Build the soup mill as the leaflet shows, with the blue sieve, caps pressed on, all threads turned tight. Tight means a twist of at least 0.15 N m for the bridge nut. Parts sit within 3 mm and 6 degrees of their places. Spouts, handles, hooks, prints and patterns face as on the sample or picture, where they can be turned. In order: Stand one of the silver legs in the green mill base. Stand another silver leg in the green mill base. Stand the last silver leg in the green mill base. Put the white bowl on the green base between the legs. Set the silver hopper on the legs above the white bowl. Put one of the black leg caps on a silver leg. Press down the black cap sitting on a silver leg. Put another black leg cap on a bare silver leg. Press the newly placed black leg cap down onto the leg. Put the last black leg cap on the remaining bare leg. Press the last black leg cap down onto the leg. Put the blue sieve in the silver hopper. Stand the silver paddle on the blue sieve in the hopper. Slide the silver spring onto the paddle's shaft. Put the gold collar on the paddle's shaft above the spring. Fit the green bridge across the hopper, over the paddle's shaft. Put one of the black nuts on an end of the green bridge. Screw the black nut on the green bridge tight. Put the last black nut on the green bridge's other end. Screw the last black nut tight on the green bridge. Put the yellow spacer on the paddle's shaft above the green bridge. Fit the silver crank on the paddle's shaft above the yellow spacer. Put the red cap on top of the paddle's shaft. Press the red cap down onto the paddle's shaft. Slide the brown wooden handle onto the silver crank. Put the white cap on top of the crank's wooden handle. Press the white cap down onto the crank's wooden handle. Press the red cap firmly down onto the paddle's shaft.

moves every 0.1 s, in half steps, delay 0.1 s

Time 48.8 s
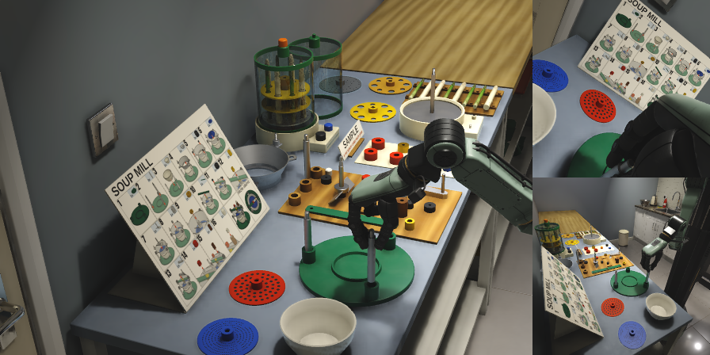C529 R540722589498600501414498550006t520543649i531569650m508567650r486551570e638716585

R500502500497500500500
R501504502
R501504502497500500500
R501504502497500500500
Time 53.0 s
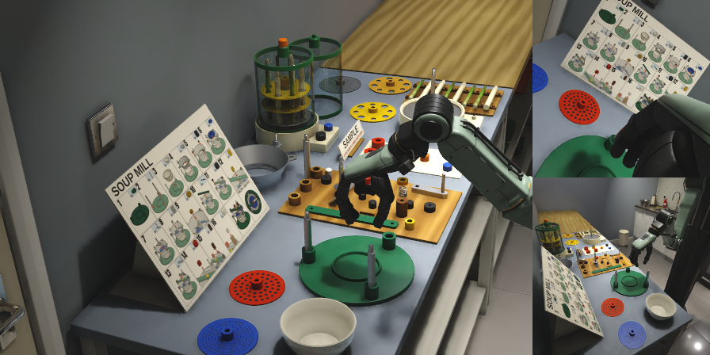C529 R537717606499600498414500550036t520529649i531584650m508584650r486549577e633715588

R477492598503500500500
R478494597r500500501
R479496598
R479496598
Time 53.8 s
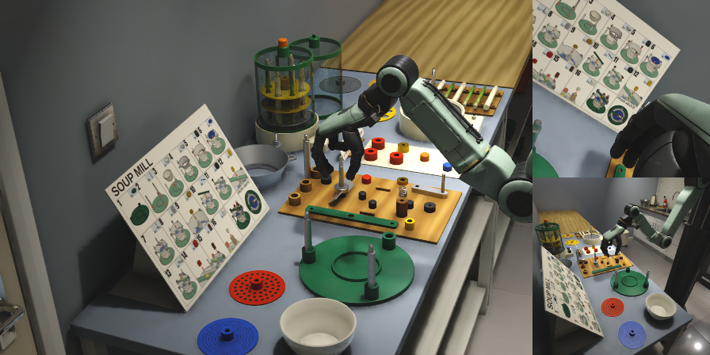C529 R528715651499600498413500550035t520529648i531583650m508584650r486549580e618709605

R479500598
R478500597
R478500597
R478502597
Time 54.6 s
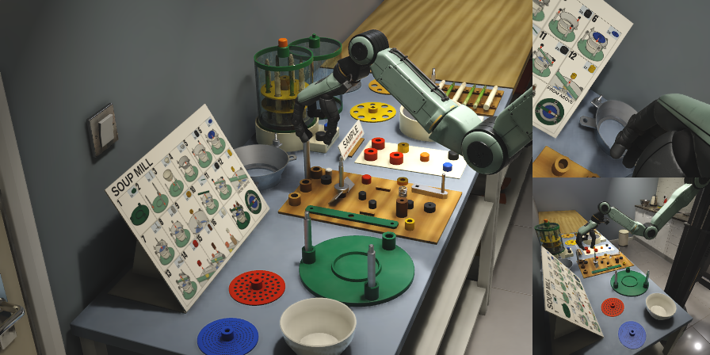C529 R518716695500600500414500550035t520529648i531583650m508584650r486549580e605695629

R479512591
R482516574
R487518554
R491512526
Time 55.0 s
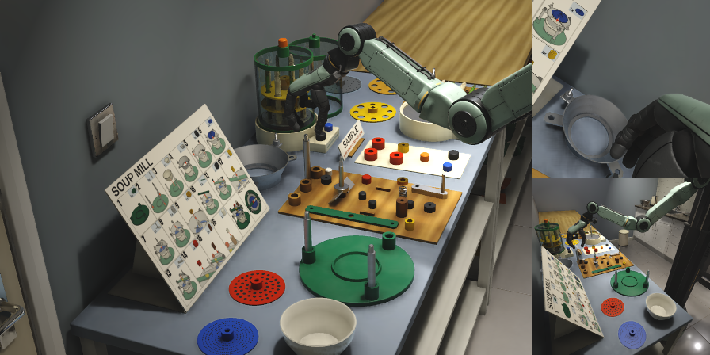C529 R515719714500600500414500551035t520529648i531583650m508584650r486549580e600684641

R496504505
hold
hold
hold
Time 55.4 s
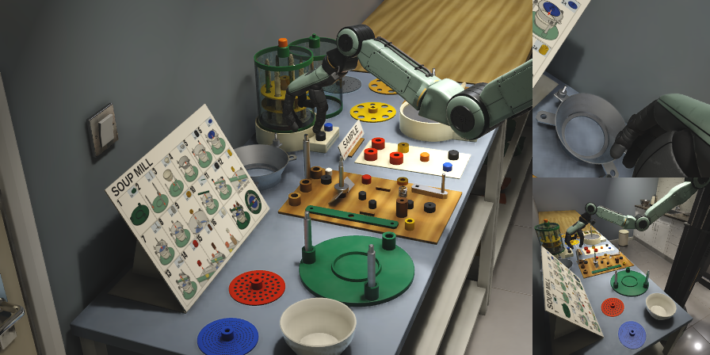C529 R514720716499600501414499551035t520529648i531583650m508584650r486549580e600682643

hold
hold
R499500498
hold
hold
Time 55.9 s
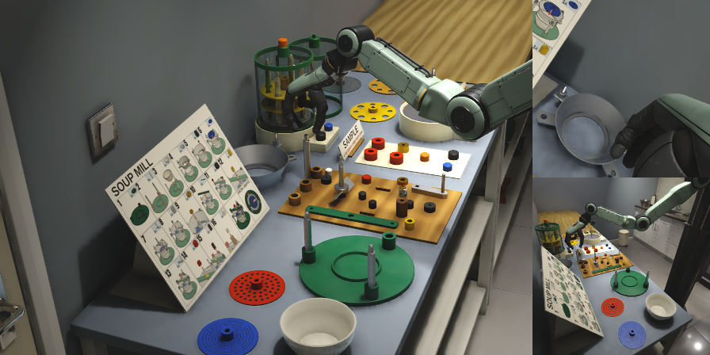C529 R514720716499600501414499551035t520529648i531583650m508584650r486549580e600683643

hold
R500514500t500503500i500496500m500496500
R500528500t500504500i500495500m500494500
R500536500i500495500
R500536500t500504500i500495500m500494500
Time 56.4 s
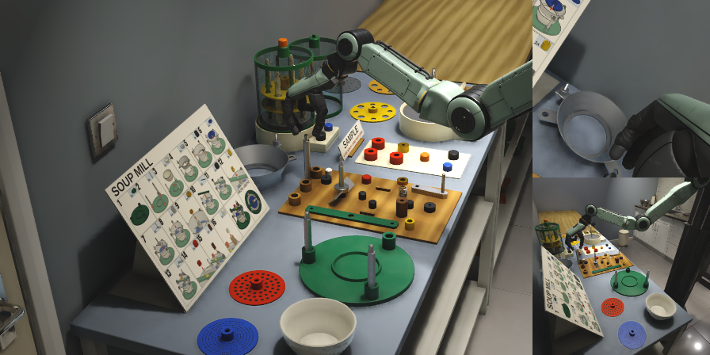C529 R514723716499600501414499551030t520531648i531580650m508580650r486549580e600683643

R500536500t500503500i500495500m500494500
R500530500t500503500i500495500m500494500
R500520500t499504500i500495500m500494500
R500512500i500495500m500494500
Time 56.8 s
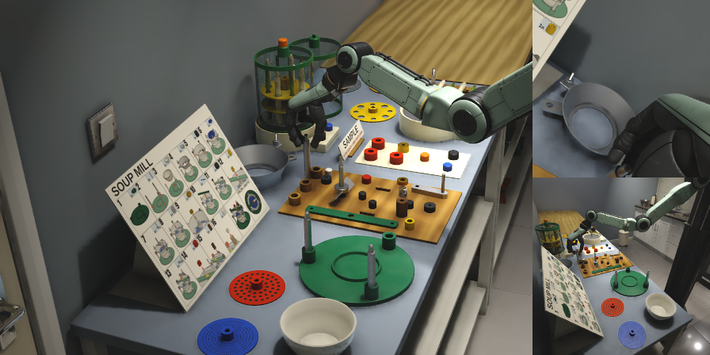C529 R514731716499600500414499551019t520535649i531574650m508573650r486549580e601684642

Rt500504500i500494500m500494500
Rt500504500i500494499m500494499
Rt500504500i500494499m500494499
Rt500501500i500499500m500499500
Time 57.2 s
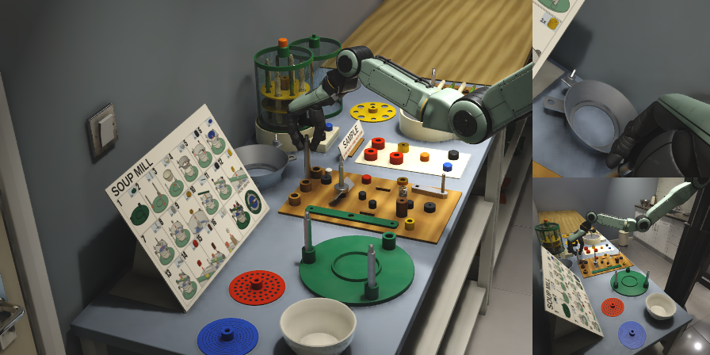C529 R514733716499600501414499551009t519539649i531568650m508566650r486549580e601684642

Rt501505498i499498499m499499499r500500498
Rt501507498i499498499m499498499r500500496
Ri499496499m500497499
Rm500497499r500500496
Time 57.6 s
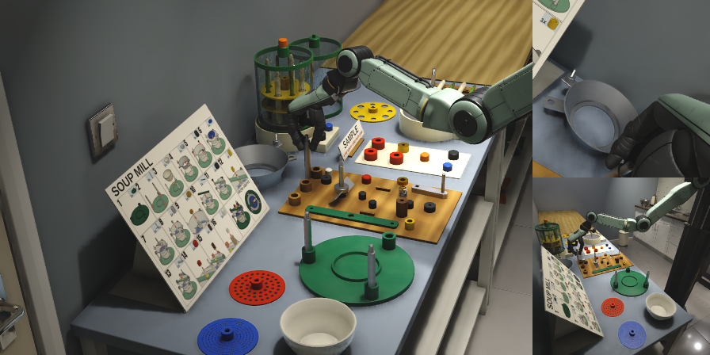C529 R514733716499600501414499551007t519540648i531567650m508565650r486549578e601684642

Ri499495499r500500497
Rr500500497
Rr500501497
Rt500507499r500501497
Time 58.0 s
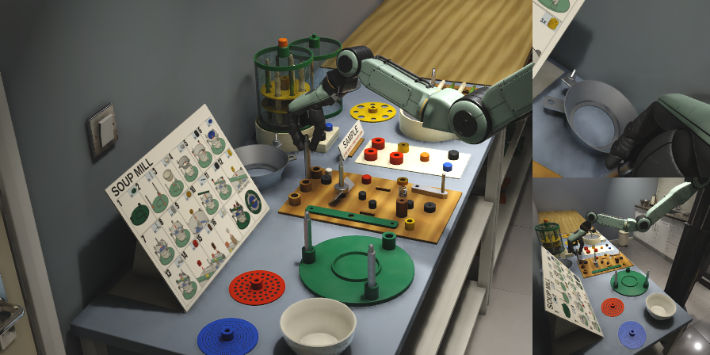C529 R514733716499600501414499551006t519540648i531567650m508564650r486549574e601684642

hold
Rt501507498r500501498
hold
hold
R500488500
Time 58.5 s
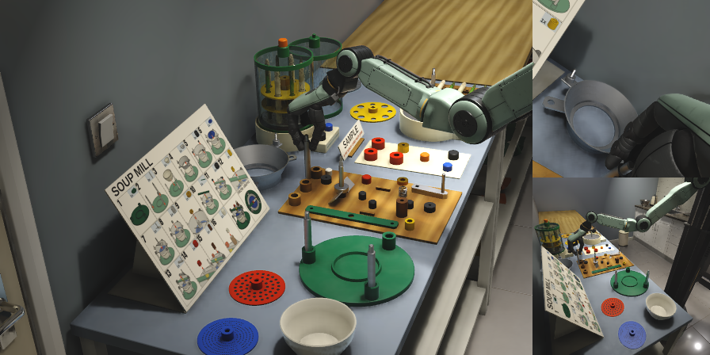C529 R514733716499600501414499551006t519540649i531567650m508564650r486550570e601684642

R500474497
R500460490
R501454474
R500462441
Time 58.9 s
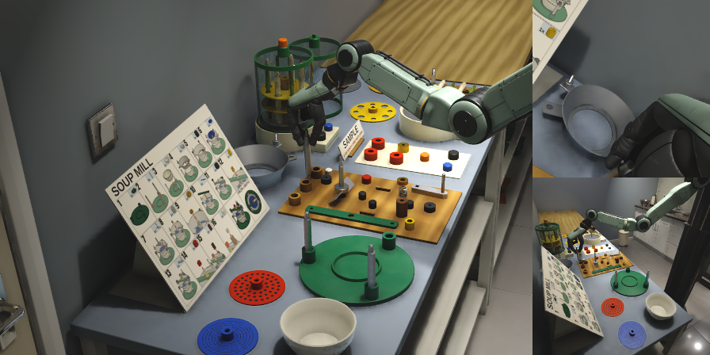C529 R514728715499600501414499551006t519540648i531567650m508564650r486550570e601685641

R500474411
R503482397
R506486395
R512490396
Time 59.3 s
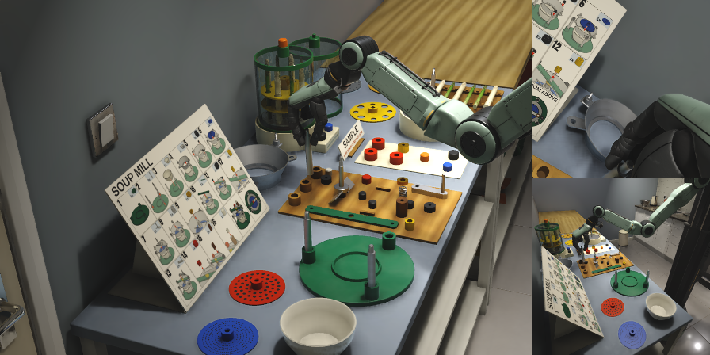C529 R514721698498600501414498551006t519541648i531567650m508564650r486550570e603693631

R518492398
R525494401
R533494402
R543496405
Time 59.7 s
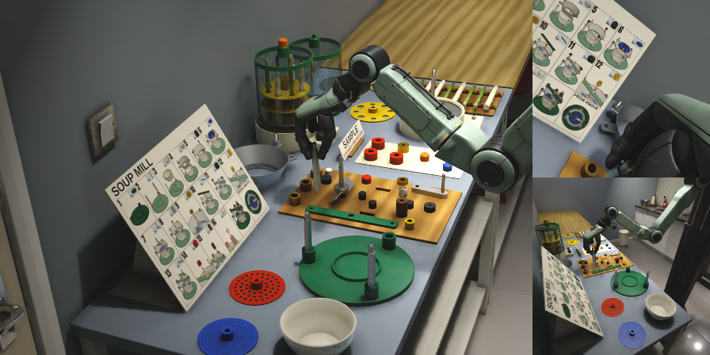C529 R518719676498600502414498551006t519541648i531567650m508564650r486550570e609702618

R553498408
R562500414
R566500421
R573502426
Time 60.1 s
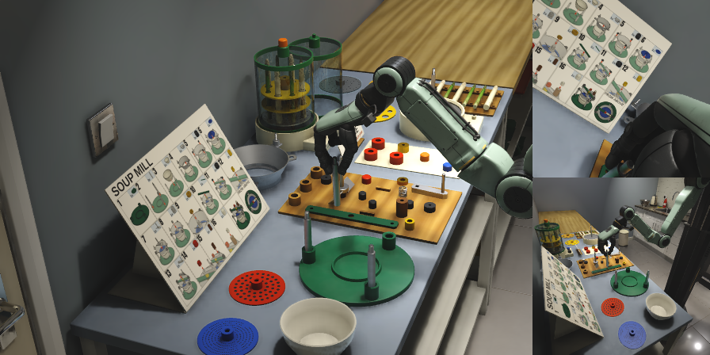C529 R529718655498600502414498551006t519541648i531567650m508564650r486550570e619710606

R575506429
R577510435
R573512443
R557516457
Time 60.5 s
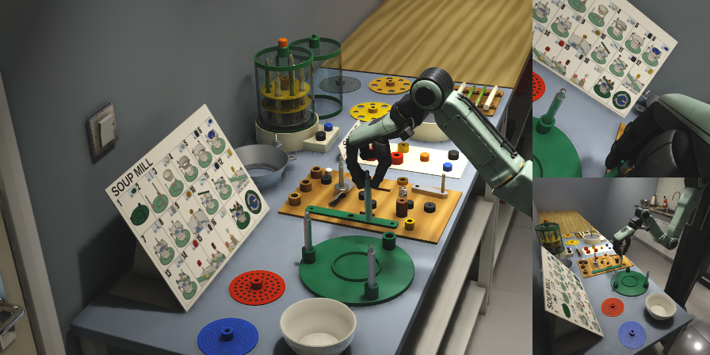C529 R545719640498600501414498551006t519541648i531567650m508564650r486550570e635715596

R538518470
R517512486
hold
hold
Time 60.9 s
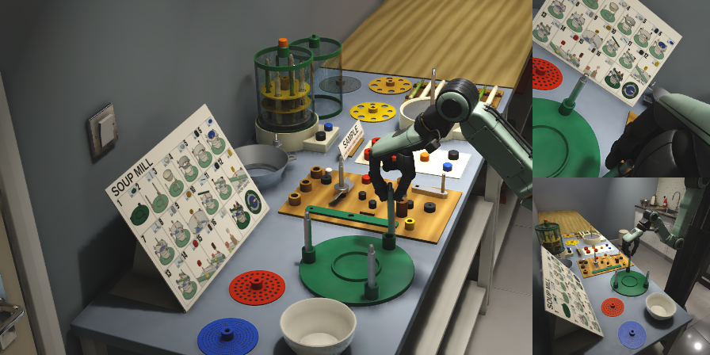C529 R554722632498600501414498551006t519541648i531567650m508564650r486550570e645717590

R500500500i499495498
hold
R501502502500500503500
R501504502500500507500
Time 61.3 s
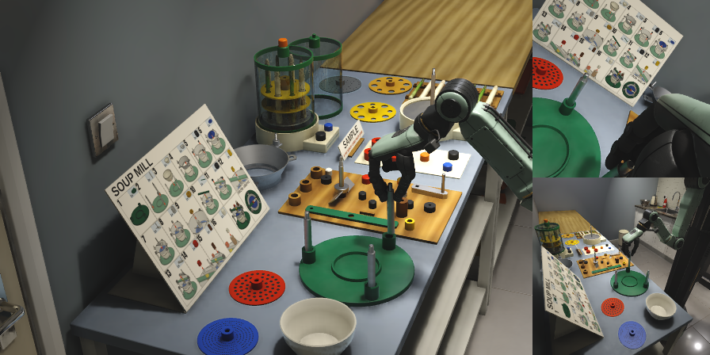C529 R554722632499600501414499551006t519540648i531567650m508564650r486550570e645717590

R501504502
R501504502
R500508500501500502500
R500512500
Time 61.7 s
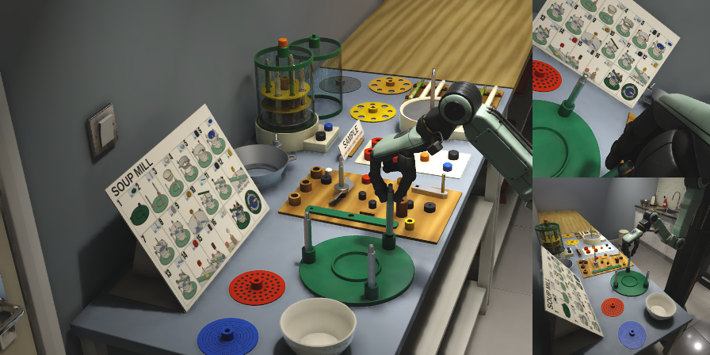C529 R554723633496600501414496551006t519540648i531567650m508564650r486550570e647717589

R500512500
R500512500
R500508500
hold
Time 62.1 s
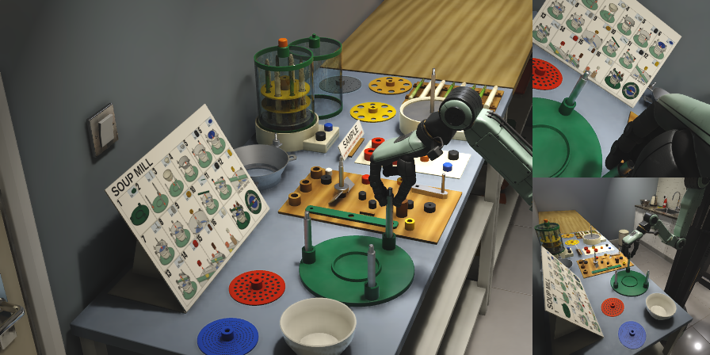C529 R554725633495600501414495551006t519541648i531567650m508564650r486550570e649717588

hold
R500510500t501512497i498492497m500496499
R503518500t502521493i497488495m500492496
R503524500t503525491i497486494m499490495r500501499
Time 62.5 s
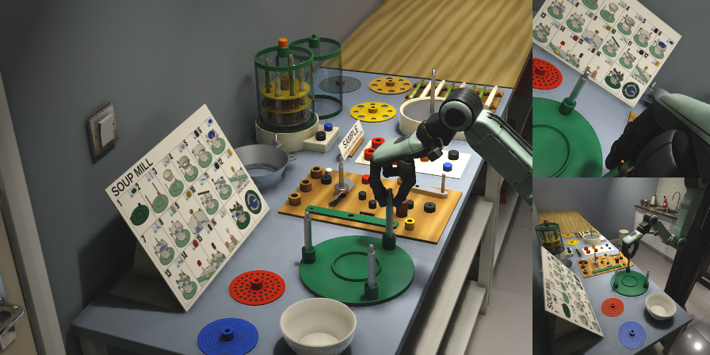C529 R554726633495600501414495551005t519541648i531566650m508564650r486550570e650717587

R502526499
R502528499r500501498
R503528500i496485494m500492497
R503526500m500494497
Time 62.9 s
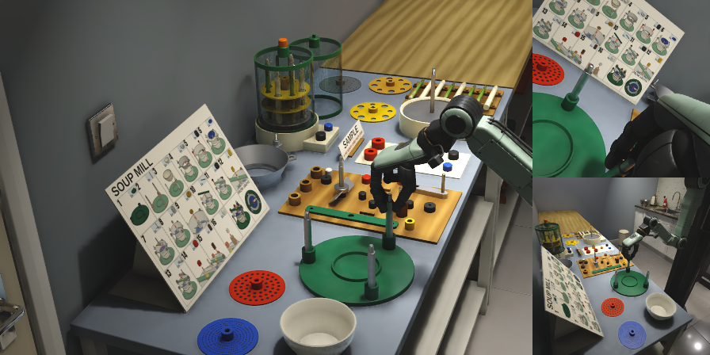C529 R555730633495600501414495551001t519544648i532567650m507561648r486551569e652717586

R503524500
R502518499
R502518499
hold
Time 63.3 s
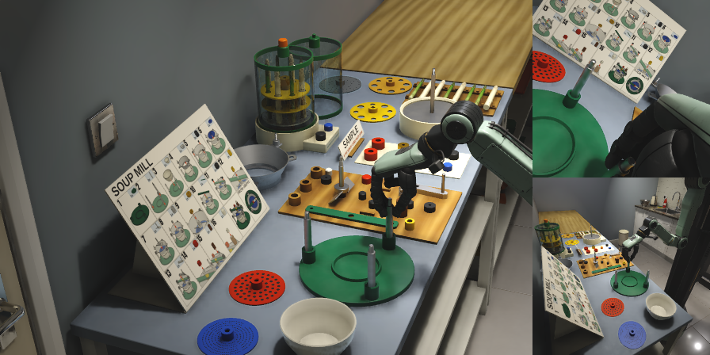C529 R555732633494600502414494551001t519544647i531567650m508561649r486552568e654717585

hold
R500510500t502511497i498491497m500497499
R500502500t500499500i500499500m500499500
R500502500499498498500i500501500m500501500
R500500500
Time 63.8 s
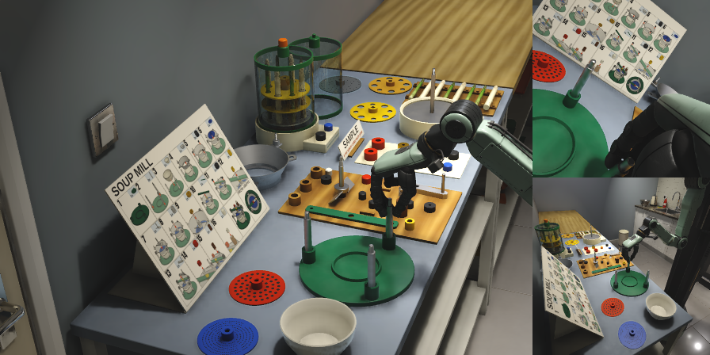C529 R555732633495600501414495550003t519542648i532568651m508561649r486552568e653717586

R502488499t500500499i499501500m500502500
R502472499t500499500m500502500
R500450500t500495500i499504499m500506500r500500501
R497434495t500490500i499509498m500515500r500498505
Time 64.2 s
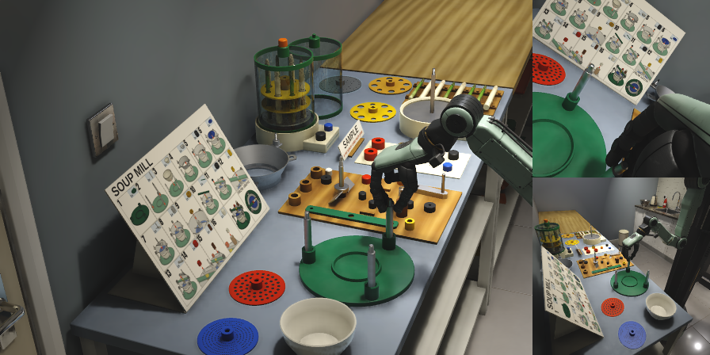C529 R555728633495600501413495550007t519541648i532571651m508563649r486552568e652717586

R487436465501494502500t501492501m500515501r500497508
R478450432502486503500t501496501i500505500m500510501r500497508
R473472411502482506500t501500501m500503501r500499506
R471492400502482506500t500502501i500499501r500500504
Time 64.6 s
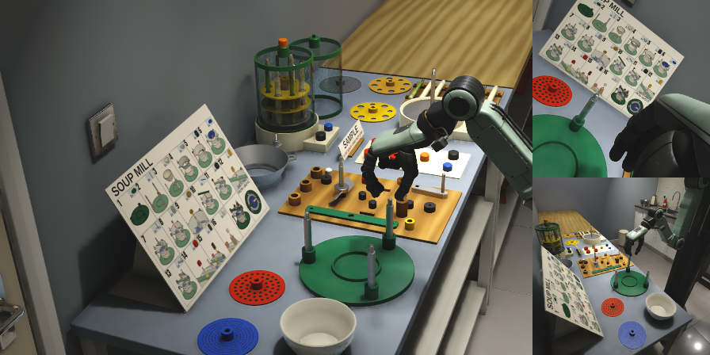C529 R551715623492600502410492544027t519533648i531579649m508578650r486548576e646717589

R470504399502482506500t500502500r500500503
R468512400500482507500
R467518403500482507500
R469520402500482507500
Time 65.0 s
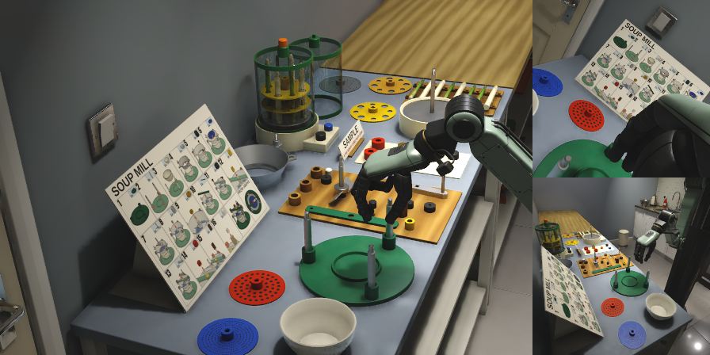C529 R544717600487599503406487531024t520535649i531578650m508578650r486548579e648717587

R469524402500482507500
R469528402500482507500
R470532403500482507500
R470536406500482507500
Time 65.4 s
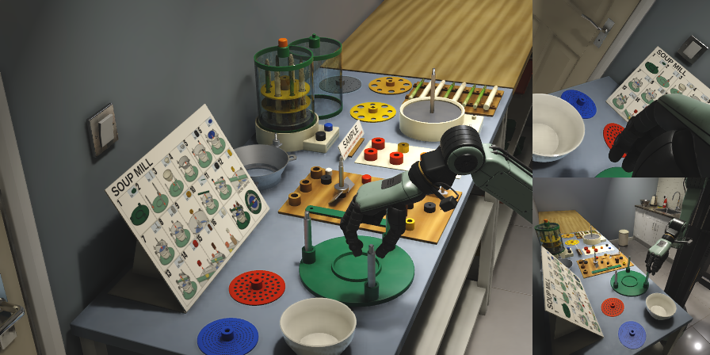C529 R537722578482598503403482518024t520535649i531578650m508578650r486548579e649717586

R470544410500482507500
R475552417500482507500
R480554438501484504500
R488550462500488503500
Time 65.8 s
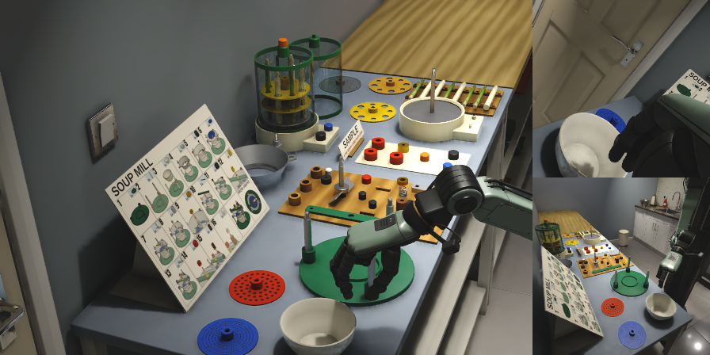C529 R530732559478597502403478504024t520535649i531578650m508578650r486548579e648717586

R496530483498494504500
hold
hold
hold
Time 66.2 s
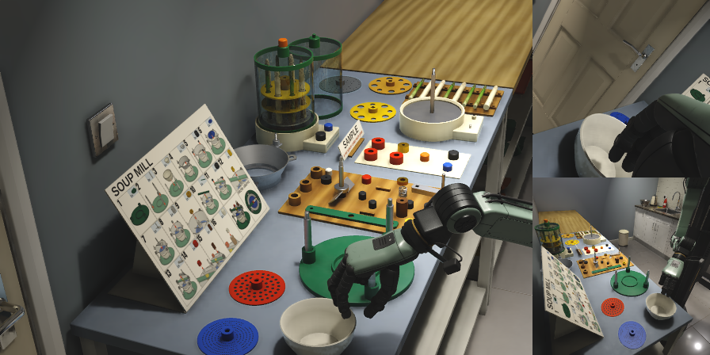C529 R529737556476597501403476501024t520535649i531578650m508578650r486548579e649717586

R496516501t500501500i500498500m500498500
R491532501t500504500i500494500m500495500
R491534501
R494530499t500504500i500494500m500495500
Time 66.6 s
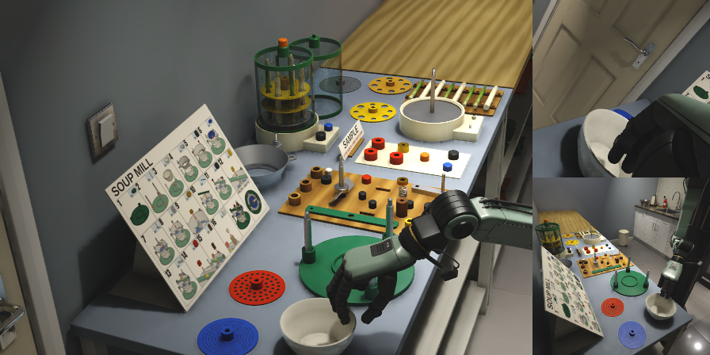C529 R528741556476597501403476501019t520537649i531574650m508575650r486548579e650717586

R497524500t500504500i500494500m500495500
R497516500500498500500t500504500i500494500m500495500
R498508501t500504500i500494500m500495500
Rt500504500i500498500m500495500
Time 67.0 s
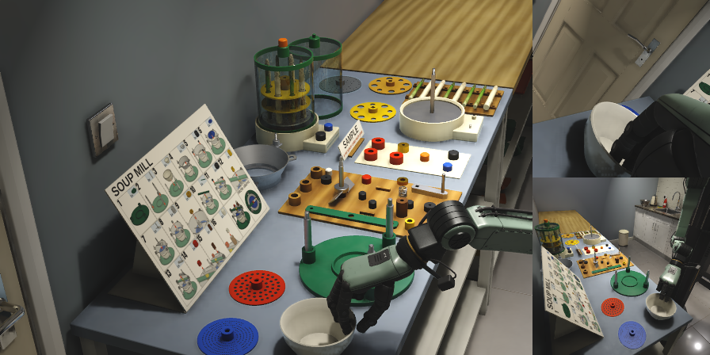C529 R527746556476597500403476500008t520542649i531568651m508569650r486548579e650717586

Rt500504500m500495500
Rt500505500m500499500
Rt500507498i499493498m500496498
Rt502523490i497485494m499488493r500501497
Rt505537481i495478490m498480488r500500496
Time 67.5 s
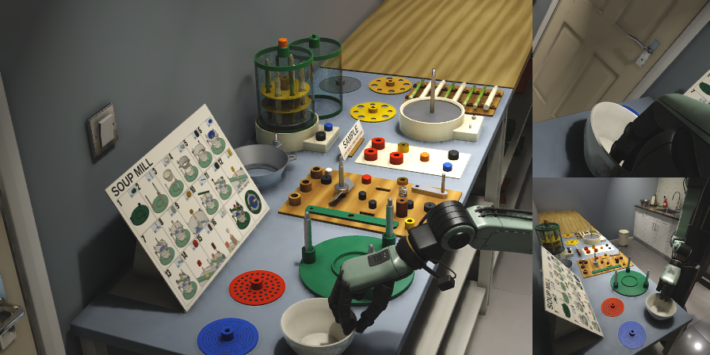C529 R527746556476597500403476500003t520545649i531567651m508567651r486548579e650717586

Rt506541478i495478489m498479488
Ri495478490r500500497
Ri496478490r500500497
Rr500500497
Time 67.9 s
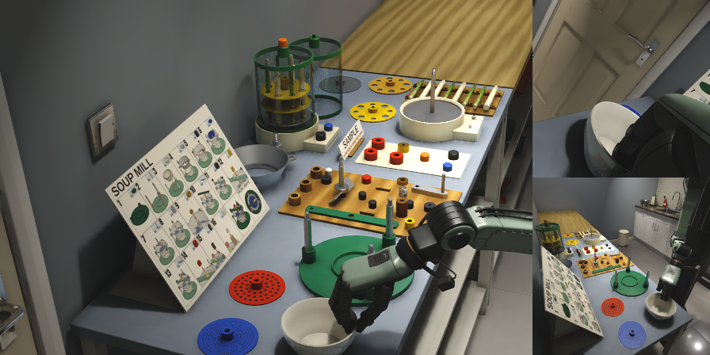C529 R527746556476597500403476500000t519547648i527564650m510565649r486548575e650717586

Ri498477489r500501497
R500498500500502500500r500501497
R497490502501504502500
R496478508501508502500i495479490r500501497
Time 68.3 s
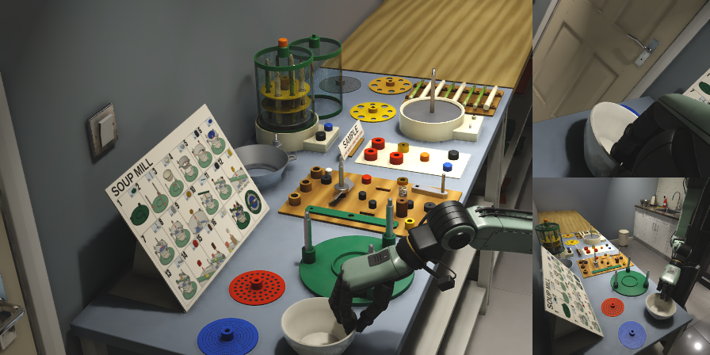C529 R527746556476597500403476501000t520546648i531564650m509565649r486549571e650717586

R491466521502514503500
R486458535503518505500
R480448554503526508500i499477489m497478487r500501498
R476442569504532509500
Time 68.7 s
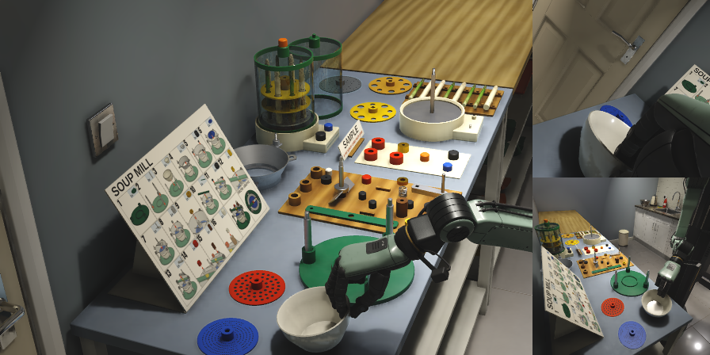C529 R525739561474596504404474510000t519548647i526565650m509565650r486550569e648717585

R479438577507534510500
R489440581507534510500
R508442580505534511500
R529448578507534510500
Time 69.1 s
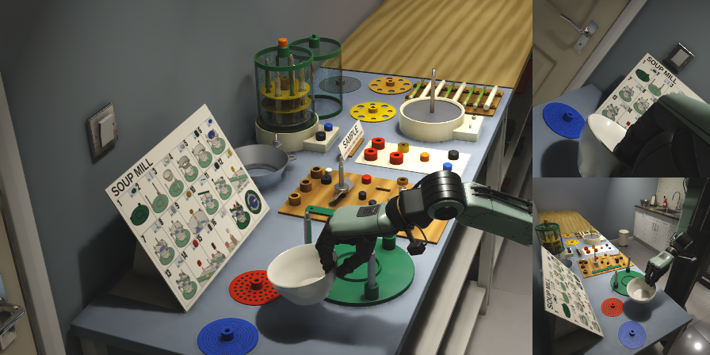C529 R521727578470594514411467532000t519548647i528565650m508566650r486551567e643717584

R551462572507534510500
R568478564507534510500
R577508553507536510500
R573536541507536510500t506538480
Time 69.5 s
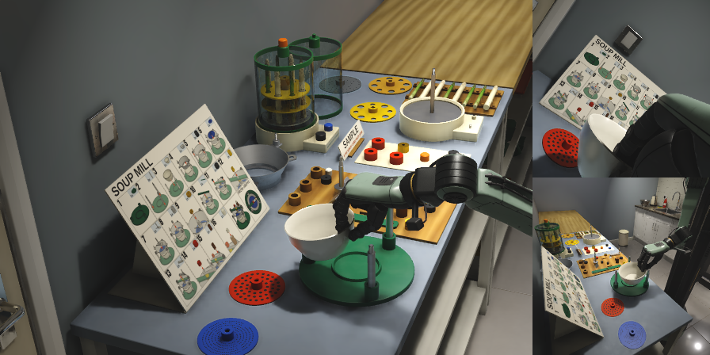C529 R531718594469592525425460552000t519548647i528565650m508566650r486551567e649717586

R553564526507534510500
R532580514507530507500
R516572506506524505500
R506554501503518505500
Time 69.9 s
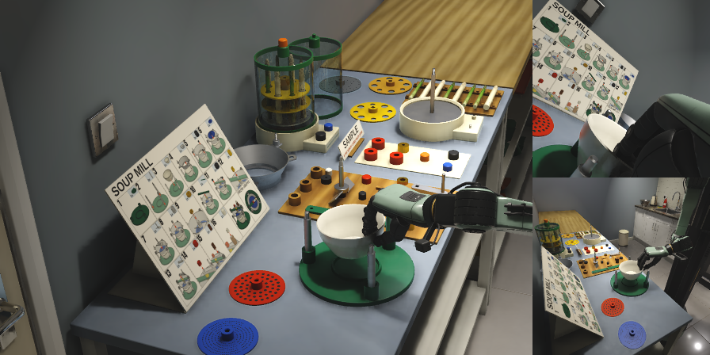C529 R543731601471588537443453568000t519548647i528565650m508566650r486551567e659717589

R502528499502510503500
hold
hold
R503504500503500500500
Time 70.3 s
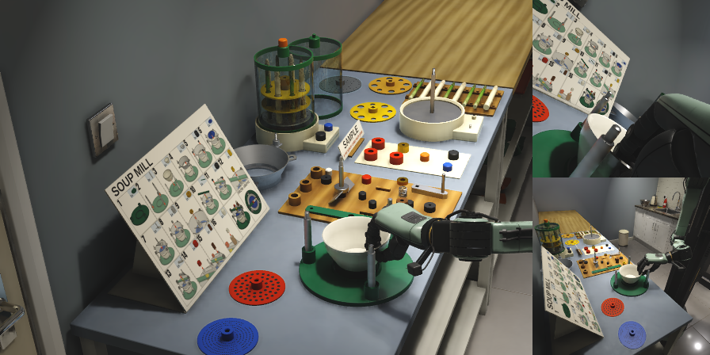C529 R544738601472587541451450571000t519548647i528565650m508566650r486551567e658717589

R503510500504500502500
R502512499502498503500
R502510499502498503500
R502508499
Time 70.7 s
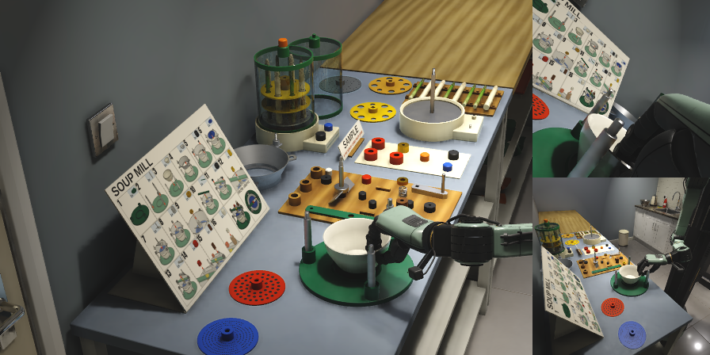C529 R544740601471586542451449571000t519548647i528565650m508566650r486551567e659717590

R500510500
R500512500
R500510500t506537481m498477486
R500504500
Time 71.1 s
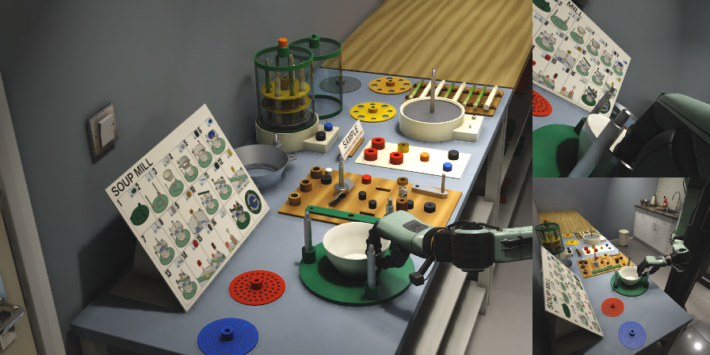C529 R544743601470586542451448570000t519548647i528565650m508566650r486551567e660717590

hold
hold
R500502500t502520492i499487495m498488493
Rt499500500i499500500m500499500
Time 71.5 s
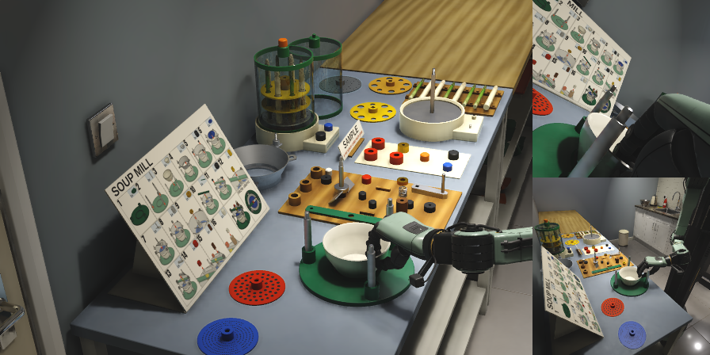C529 R544743602470586542451448570000t519548647i528565650m509566650r486551567e660717590

Rt500499500i500501500m500501500
hold
Rt500500499i500500499m500500499
R502500499t500499500i500500499m500500499
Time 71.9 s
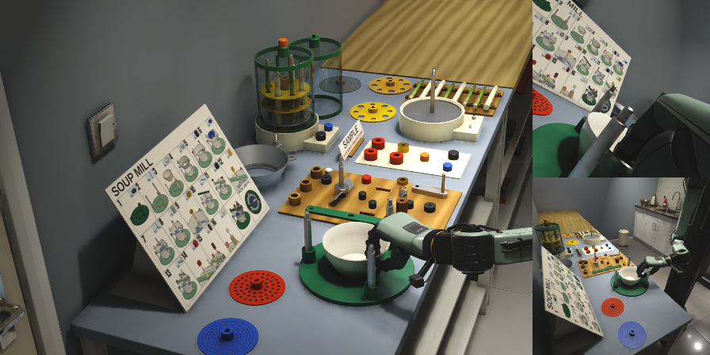C529 R544744602470585542451448570003t519546648i528568651m509568651r486551567e660717590

R503488498t500495500i499504499m500504499r500500501
R504472495t501489501i501509499m499508499r500498506
R504454495t501486501i502512499m499511499
R500442500t501491501i503508500m500507500r500499506
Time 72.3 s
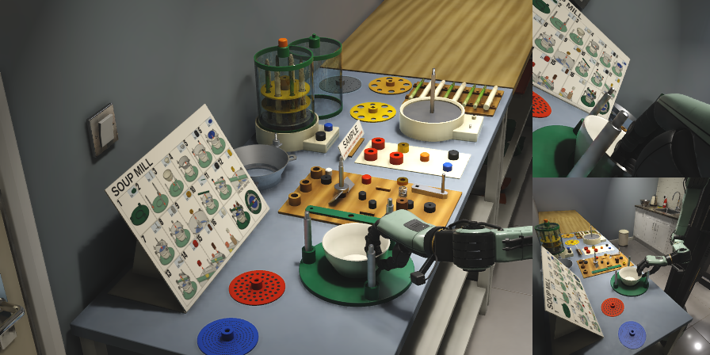C529 R545741601470585542451448570011t519541648i527571650m509572650r486551569e660717590

R485440528497502500500t500497500m500503500r500499507
R467448560496502498500r500499506
R457466580498502497500t500501500
R454482587498502497500i500499500r500500502
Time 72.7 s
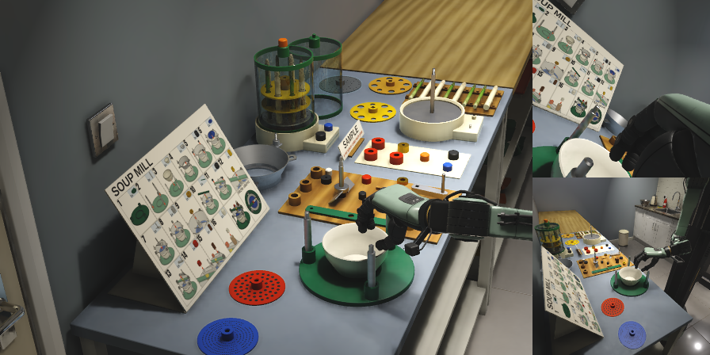C529 R542728607471587541451450571027t519533648i530579650m508579650r486548578e656717588

R453492590
R452498591497502500500
R452502591
R452504591499502498500
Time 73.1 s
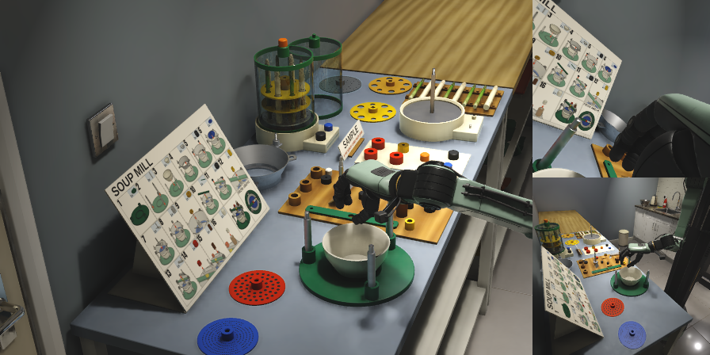C529 R531726627474588539451453573026t519534648i530579650m508579650r486548579e647717586

R452506591499502498500
R452508591497502500500
R453510590497502500500
R453510590499502498500
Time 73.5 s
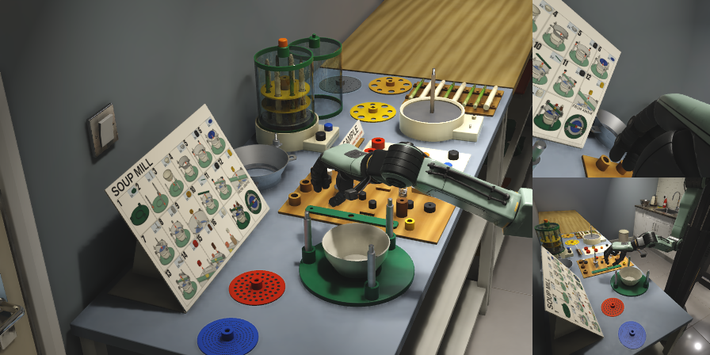C529 R521727647475590537451456575026t519534648i530579650m508579650r486548580e634715590

R452510591499502498500
R452512591497502500500
R453514590497502500500
R453514590497502500500
